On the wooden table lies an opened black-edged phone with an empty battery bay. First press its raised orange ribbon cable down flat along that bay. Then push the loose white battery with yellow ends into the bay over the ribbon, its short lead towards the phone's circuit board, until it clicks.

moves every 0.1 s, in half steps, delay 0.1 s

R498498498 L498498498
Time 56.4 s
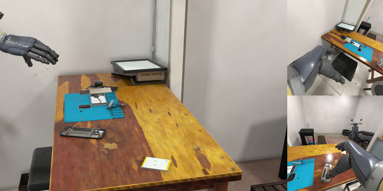C520 R411569532545578544588468465096t515488623i521606624m504606625r487607622l472604602e345607546 L315581608561572466456495410096t515512623i521394624m504394625r487393622l472396602e236613602

Rt507504501i500503499m500501500
Rt537527501i501509496m500509499r500504499
Rt558557487i503525486m500522495r499513495l497504497
Rt550582467i505530479m500539482r497528485l494509493
Rt511588453i505530475m500535479r496531480l490516486
Rt486562464i503516485m501522484l491516485
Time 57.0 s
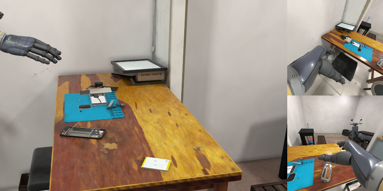C520 R411569532545578544588468465074t574540612i524627613m504630620r486621616l470606601e345606546 L315581607561572466456495410096t515512623i521394624m504394625r487393622l472396602e236613602

Rt479531482i501505495m501507493r498509492l494508492
Rt489508497i499498502m500499501
Rt495494505i493474520m499473518r500491508l499499500
Rt492479511i491442527m499427517r502447520l502477512
Rt482465511i493422519m501401482r505408498l510438505
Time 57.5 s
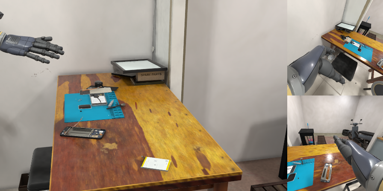C520 R411569532545578544588468465024t559600578i524633608m504645610r483640602l461617592e345606546 L315581607561572466456495410096t515512623i521394624m504394625r487393622l472396602e236613602

Rt471457501i497439506m503424453r507413458l515425476
Rt471463494m502466455r506452450l512448458
Rt482478493i501485497l507483464
Rt490490495i500492498m500499494r500499491l503499484
Rr500500495l501501494
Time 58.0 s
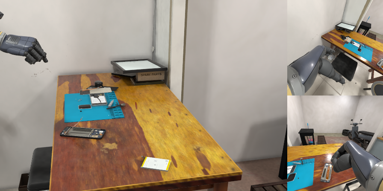C520 R411569532545578544588468465000t525548584i517554626m506544576r490540572l477538566e345606546 L315581607561572466456495410096t515512623i521394624m504394625r487393622l472396602e236613602

R502508500498500500500t498498499i500498499
R506518502494500498500i500499500
R512538504486500496500
R520558506478500497500
R526570507474498497500
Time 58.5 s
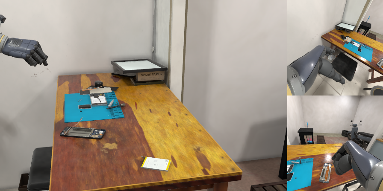C520 R413574532546579539588465467000t521544581i517548624m506543575r490540567l478539560e340611542 L315581608561572466456495410096t515512623i521394624m504394625r487393622l472396602e236613602

R530576509470498495500
R530578511468500495500
R530576511468500495500
R530576509470498495500
R528582509472498495500
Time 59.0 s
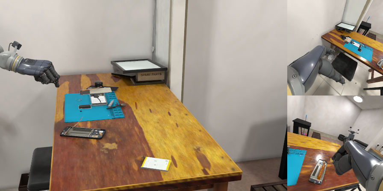C520 R421594535549586516586454479000t521544581i517548625m506543575r490540567l478539560e324623522 L315581607561572466456495410096t515512623i521394624m504394625r487393622l472396602e236613602

R524582509476500495500
R520578508478500497500
R516564506484500498500
R510544502490500498500
R504524500494500498500
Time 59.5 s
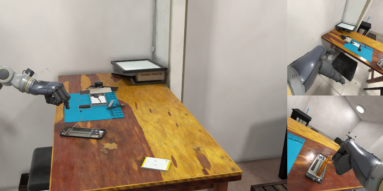C520 R428616536552585498585448491000t521544581i517548625m506543575r490540567l478539560e318625509 L315581607561572466456495410096t515512623i521394624m504394625r487393622l472396602e236613602

hold
hold
hold
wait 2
R498496498
hold
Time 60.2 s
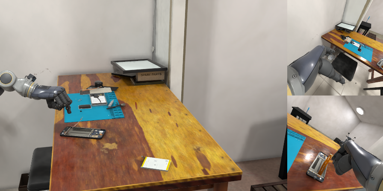C520 R429619536553585495584447492000t521544581i517548625m506543575r490540567l478539560e317625508 L315581607561572466456495410096t515512623i521394624m504394625r487393622l472396602e236613602

hold
R500500498
R502510498
R506522498
R514532498
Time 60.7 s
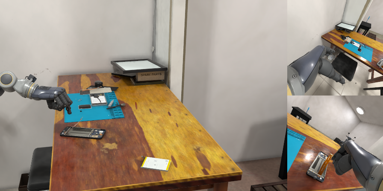C520 R429620536553585495584447492000t521544581i517548625m506543575r490540567l478539560e317625508 L315581607561572466456495410096t515512623i521394624m504394625r487393622l472396602e236613602

R520540496
R526540495
R530538493
R528536493
R524536493
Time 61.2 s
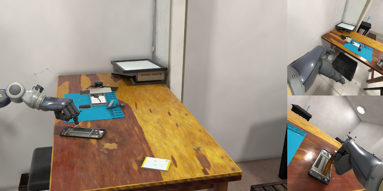C520 R436631535553585495585447492000t521544581i517548625m506543575r490540567l478539560e318625509 L315581607561572466456495410096t515512623i521394624m504394625r487393622l472396602e236613602

R516534496
R510530496
R504524498
R502520498
R500516500
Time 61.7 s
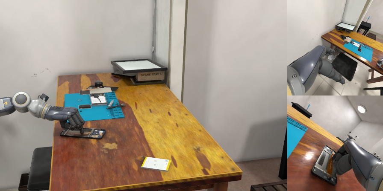C520 R440638535553585495584447492000t521544581i517548625m506543575r490540567l478539560e319625511 L315581607561572466456495410096t515512623i521394624m504394625r487393622l472396602e236613602

R500508498
R498506498i500499500
hold
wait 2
R500502498
R500494498
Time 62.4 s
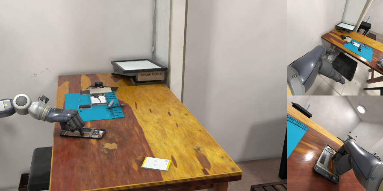C520 R440640535553585495584447492000t521544581i517548625m506543574r490540567l478539560e319625510 L315581607561572466456495410096t515512623i521394624m504394625r487393622l472396602e236613602

R500480498
R500462498
R502446496i500501500
R510442490500498500500
R527452473
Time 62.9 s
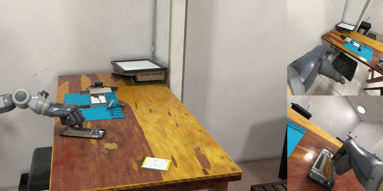C520 R440635534553585495585447492000t521544581i517547624m506543574r490540567l478539560e320625512 L316581607561572466456495410096t515512623i521394624m504394625r487393622l472396602e236613602

R547468459500496500500
R563484445500494498500
R572494434500494498500
R576498430500494498500
R576500430500494496500i500502501
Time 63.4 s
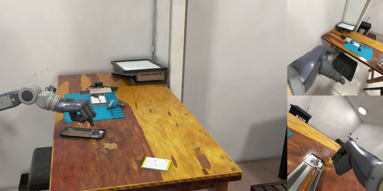C520 R452626525553585497585447496000t521544581i518546624m506543574r490540567l478539560e332622521 L315581608561572466456495410096t515512623i521394624m504394625r487393622l472396602e236613602

R576500430500494496500
R576498432500494498500
R576498432500494498500 L498500500
R574502432500494498500
R574508432500494498500
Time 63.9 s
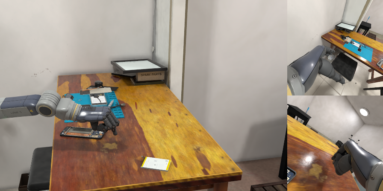C520 R474626506554584500584446500000t521544581i518548625m506543574r490540567l478539560e353615519 L316581607561572466456495410096t515512623i521394624m504394625r487393622l472396602e236613602

R572512434500494498500
R569518438500494498500
R563520445500494498500
R545516459
R527510473
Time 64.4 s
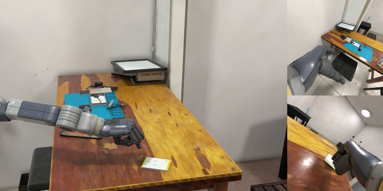C520 R496630488555583504583445505000t521544581i518548625m506543574r490540567l478539560e373603504 L316581607561572466456495410096t515512623i521394624m504394625r487393622l472396602e236613602

R512506490
hold
hold
hold
hold
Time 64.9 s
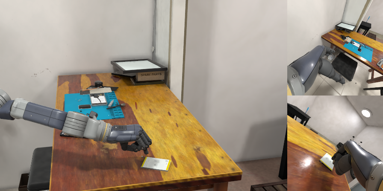C520 R500631484555583504583444506000t521544581i518548625m506543574r490540567l478539560e377598500 L316581608561572466456495410096t515512623i521394624m504394625r487393622l472396602e236613602

hold
hold
R496498502
hold
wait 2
R498506498
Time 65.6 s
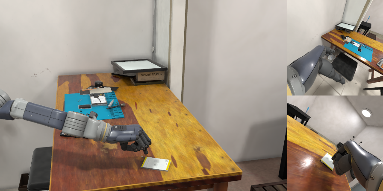C520 R500632484555583504583444506000t521544581i518548625m506543574r490540567l478539560e377599500 L316581608561572466456495410096t515512623i521394624m504394625r487393622l472396602e236613602

R500516498
R502524500
R502526500
R500524500
R498516500
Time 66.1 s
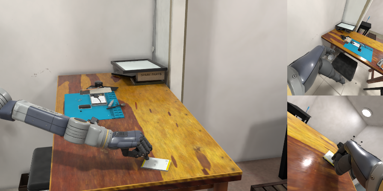C520 R501638484555583504583444506000t521544581i518548625m506543574r490540567l478539560e378597499 L316581608561572466456495410096t515512623i521394624m504394625r487393622l472396602e236613602

R494508500500498498500
R490504502
R478502505500494500500i499500500
R466500509500490502500
R454500511500486500500
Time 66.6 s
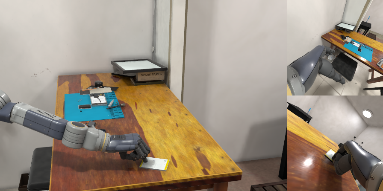C520 R499639485556583505582444508000t521544581i517549625m506543574r490540567l478539560e377598499 L316581608561572466456495410096t515512623i521394624m504394625r487393622l472396602e236613602

R446500513500484500500i500498499
R442500515500482500500
R440500515500482500500i500497499
R440500515500482500500i499500500
R442500515502480502500i500499500
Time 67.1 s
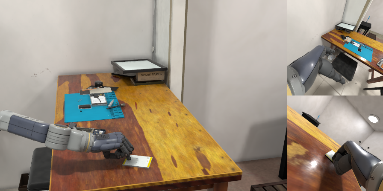C520 R486639488555583512580444519000t521544581i517549625m506543574r490540567l478539560e366609501 L316581608560572466456495410096t515512623i521394624m504394625r487393622l472396602e236613602

R446500513502482502500i500497499
R452498511500484500500
R466488509500488500500i501496499
R482480504498492500500
R494474500492490500500i500499500
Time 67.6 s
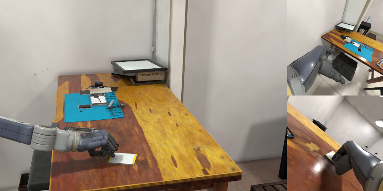C520 R473638492552583521577444531000t521544581i518546624m506543574r490540567l478539560e358615501 L316581608561572466456495410096t515512623i521394624m504394625r487393622l472396602e236613602

R502472500486486500500i500501500
R506470500478482501500i499502501
R506472502474478501500
R506476500474476501500i500501500
R506482500474476501500
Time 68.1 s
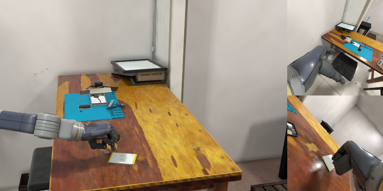C520 R474632492549586513570452553000t521544581i517548625m506543574r490540567l478539560e362612498 L316581608561572466456495410096t515512623i521394624m504394625r487393622l472396602e236613602

R508488500472476499500
R508492500472476499500i500498500
R506494500474478501500
R504494500474478501500
R506494500474476501500i500501501
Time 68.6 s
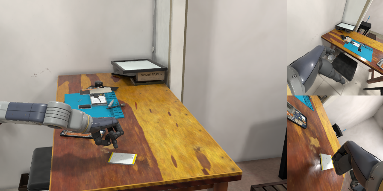C520 R476630491547588502556469577000t521544581i517546624m506543574r490540567l478539560e369605494 L316581608561572466456495410096t515512623i521394624m504394625r487393622l472396602e236613602

R506492502474476501500
R506492502474476501500
R506494502474478499500
R504494500478482499500
R502496500486488500500
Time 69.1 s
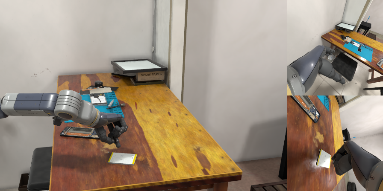C520 R479629491548587490537490592000t521544581i518547624m506543574r490540567l478539560e375599491 L316581608561572466456495410096t515512623i521394624m504394625r487393622l472396602e236613602

R500496500492494500500
hold
R496496500
hold
hold
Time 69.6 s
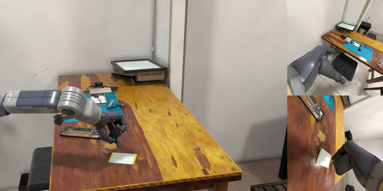C520 R479628491548587487533495594000t521544581i518547624m506543574r490540567l478539560e376597490 L316581608561572466456495410096t515512623i521394624m504394625r487393622l472396602e236613602

Rt499500508i499510503m500500504
Rt498492529i498529505m499505522
R498498500t495467543i501545503m499524542
Rt495449533i506546498m500555544l501500500
Rt496454515i505531496m501552528
Rt498472500i503517496m501539508
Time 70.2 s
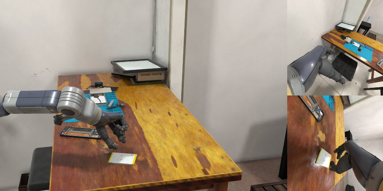C520 R479628491548587488533495594046t517517623i518589628m505566617r490540567l478539560e376597490 L316581608561572466456495410096t515512623i521394624m504394625r487393622l472396602e236613602

Rt500488498i503507498m501517500
Rt500496499
hold
R498498500500498500500t500505501i500496501m500496500
R504506498500492500500t500511501i500488501m500488500
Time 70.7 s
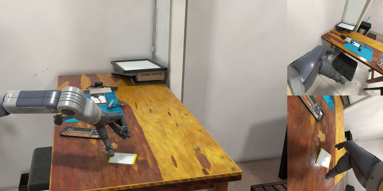C520 R479628491548587488533495594096t515488623i524606624m506606626r490540567l478539560e376597490 L316581608561572466456495410096t515512623i521394624m504394625r487393622l472396602e236613602

R508514498500488500500t500508501i500493501
R508520498500488500500t500506500i500495500m500496500
R506524498500488498500t500502500m500500499
R504524498t500506501i500496501m500498500r500501498l500500499
R500522500500498500500t500501500i500501500m500499500r500500499l501500500
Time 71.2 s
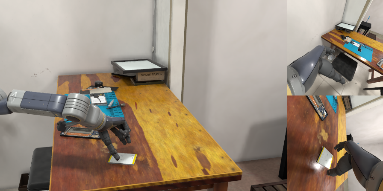C520 R481632491549587492525495597082t515499624i524596626m506596626r490540567l478539560e380592488 L316581608561572466456495410096t515512623i521394624m504394625r487393622l472396602e236613602

R498518500t500505500i500498500m500497500r500500499l501500499
R498516500t500498499i500500499m500499500r500500501l500500501
R496512500t500502500m500498500l500500501
R496508500t500503500i500498500m500496500
R498506500t500505500i500495500m500495500
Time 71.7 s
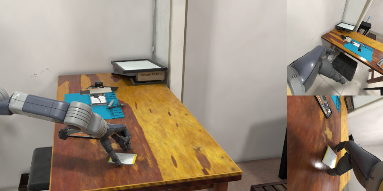C520 R482638491549587493523495597076t515502624i523594625m506593625r490540566l479539559e380591488 L316581608561572466456495410096t515512623i521394624m504394625r487393622l472396602e236613602

Ri500495500m500495500
Rt501505500i500495500m500495500
Rt501505500i500495500m500496500
Ri500494500
Rt501502500i500498500
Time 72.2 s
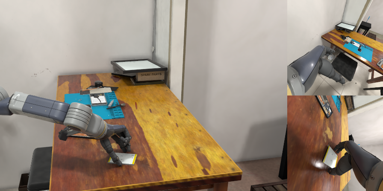C520 R482639491550586493523495597065t514507624i523589625m506585625r490540566l479539560e380591488 L316581608561572466456495410096t515512623i521394624m504394625r487393622l472396602e236613602

Rt501506500i500496500m500497499r500500498l500500499
Rt501511500i500494500m500494499r500500497l501500497
Rt501513499i500493500m500494499
Rt501509499i500493500m500497500r500500497l501500497
R494502500t501498500i501497500m500500501r500500497l500500497
R480502502500496500500
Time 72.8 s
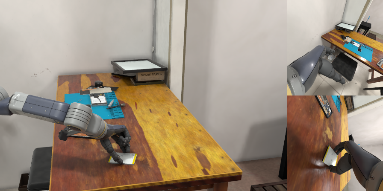C520 R482639491550586493523495597050t514517624i523585625m506579624r490540563l479539557e380591488 L316581608561572466456495410096t515512623i521394624m504394625r487393622l472396602e236613602

R464504507500494500500r500501500l500501500
R442504513500490502500t502496500m500504500r500501502l500500502
R422504520500486502500t502495500i500501500r500501504l500500504
R412504522500484502500t503495501l500499504
R410504522500484502500i501502501l500500502
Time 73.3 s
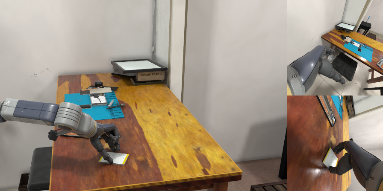C520 R471639494550586496516495599056t513511624i523583625m506583625r490541563l479539557e372602490 L316581607560572466456495410096t515512623i521394624m504394625r487393622l472396602e236613602

R412502522502484502500m500501500r500499501
R410504522502484502500t504500500
R410504522500484502500
R411504524500484502500t505501500
R411504524500482502500
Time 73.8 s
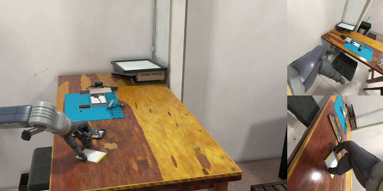C520 R448639500551586503502495600062t514508624i524585626m506584625r490540566l478539559e356615494 L316581608561572466456495410096t515512623i521394624m504394625r487393622l472396602e236613602

R412504522500484502500t504502500
R420504520500486502500i501499499
R430504518502490502500
R446504513502494502500t504502500
R460504509t504498500i500504500m500505500
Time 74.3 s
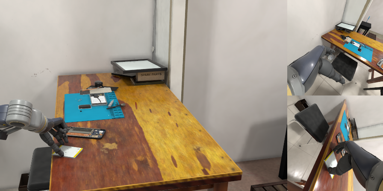C520 R429639505550586509490495599061t515508624i524584625m506584625r490540566l478539559e342621497 L315581608561572466456495410096t515512623i521394624m504394625r487393622l472396602e236613602

R474504507t505491500i500511500m500510500
R484502504t505490500
R492498500t505490500m500505500
R496494498t505493500i499501500
R498488498i499499500
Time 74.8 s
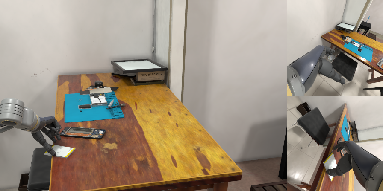C520 R422639507550586510488495599079t515500624i524595625m506594625r490540566l478539559e338623499 L315581608561572466456495410096t515512623i521394624m504394625r487393622l472396602e236613602

R496484498500500502500
R494482500498498508500t499501500
R492486500496496516500t497503500
R490492498495494524500t496504500
R488494496493494530500
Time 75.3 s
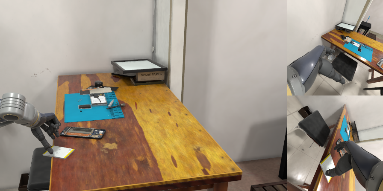C520 R421635507544589509488496599082t518497624i523594625m506594625r490540566l478539559e341622498 L316581608561572466456495410096t515512623i521394624m504394625r487393622l472396602e236613602

R486496496491494534500
R486496498491492534500
R486496498491492534500e533478455
R488498498493494532500e522474429
R488500494495496526500e515476438
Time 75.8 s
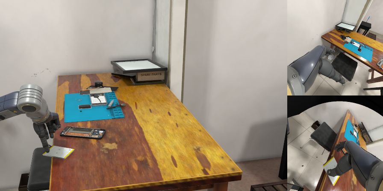C520 R417635507514599504481499598079t515500624i523594625m506594625r490540566l478539559e352617492 L316581608561572466456495410096t515512623i521394624m504394625r487393622l472396602e236613602

R490500496496496516500e511482462
R494498498498498508500e508492482
R496498500
R498498500500500500500
R498498500
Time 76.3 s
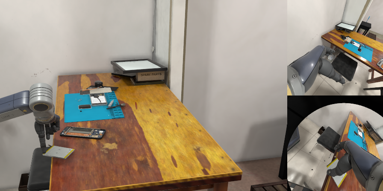C520 R414635506500600500479500598079t515500624i523594625m506594625r490540566l478539559e355613482 L316581608561572466456495410096t515512623i521394624m504394625r487393622l472396602e236613602

R500498500
R506496498500508500500
R512494494500516500500
R522494491500524498500
R530492489500532498500
